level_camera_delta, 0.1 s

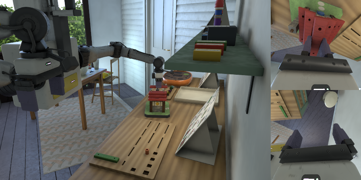R -229 189 488, 0 100 0, -27 0 -96, 94. L 158 490 1457, 0 100 0, -4 0 -100, 27. Base. Camera 690, -1 34 94, 100 2 0

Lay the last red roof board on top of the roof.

R500500500 L494512510500505500473 B500500500
